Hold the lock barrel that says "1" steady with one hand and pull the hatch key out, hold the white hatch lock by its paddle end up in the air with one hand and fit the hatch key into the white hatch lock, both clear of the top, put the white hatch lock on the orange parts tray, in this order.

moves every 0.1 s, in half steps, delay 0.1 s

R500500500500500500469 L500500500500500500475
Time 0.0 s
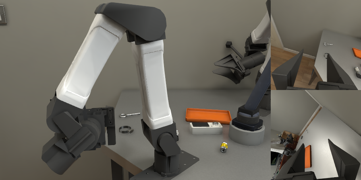C518 R587564524411543489520560577075 L465564424493529596599492509075

R496500497504496499500 L505502505498506502500
R489500491511490495500 L514504514495514507500
R479500477521478493500 L531510528488528515500
R468500464534464488500 L553516545481542522500
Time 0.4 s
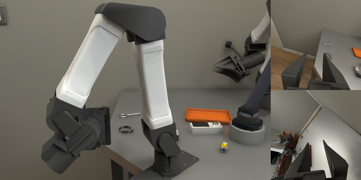C518 R586564523411544488518559579044 L466564425496529596600492506050

R462502451544454486500 L570522554478556529500
R459500442554446485500 L581528555475564533500
R460500436560444488500 L590534548475570535500
R462498435564442492500 L594536537477572539500
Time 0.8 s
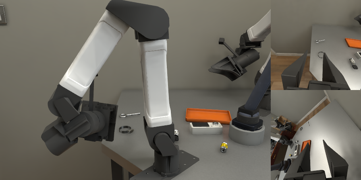C518 R580563515417551477501542591044 L476565433518537591598503480050

R464496433565444496500 L593536526478572542500
R464492433566444501500 L590536520480574542500
R466488433566446505500 L587536513482574542500
R468484433567448511500 L582536507484574542500
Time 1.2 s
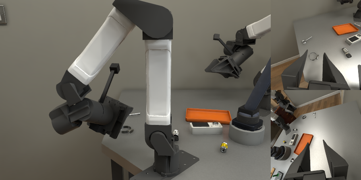C518 R574561502425559469472515595044 L490569439541550577583515446050

R473478432566450517500 L577536500488574545500
R475470430566450523500 L571538495490574545500
R477462426563452528500 L566538491492576545500
R480454423562452534500 L560538486494576544500
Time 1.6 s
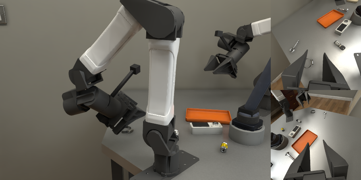C518 R570557490429562466447485584044 L502573440555562556554524419050

R487446418557454540500 L555536481496576544500
R493436418555454546500 L550534476498576542500
R500436425552456547500 L546532474500576542500
R504444436552458549500 L542530473503576541500
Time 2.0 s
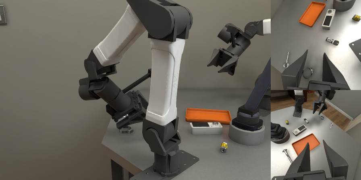C518 R569549475427558463434455560044 L512576439560573533515530406050

R505468458557462544500 L536528472505576541500
R502494482563464539500 L530526472505576539500
R497516506572466534500 L524524473507576539500
R495530520579466531500 L520522472507578539500
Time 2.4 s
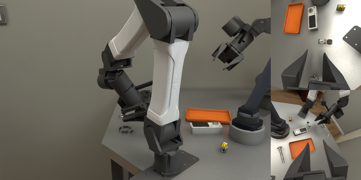C518 R571544468425552460435432533044 L519580435555583513474531409050

R496538528583464529500 L517520476509578540500
R500544532585462529500 L513516478509578538500
R500546534585460527500 L508514483511576538500
R499546540585458525500 L504510484513576536500
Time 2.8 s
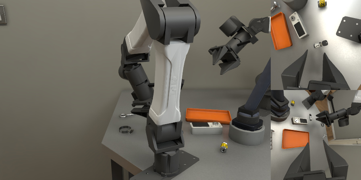C518 R571549470424556467441419498044 L524582432543590498437528427050

R498544544586458523500 L502508488513578536500
R500544548586456521500 L499506492514578534500
R499540552586454519500 L501502496516578534500
R499540556586452517500 L500498500516578534500
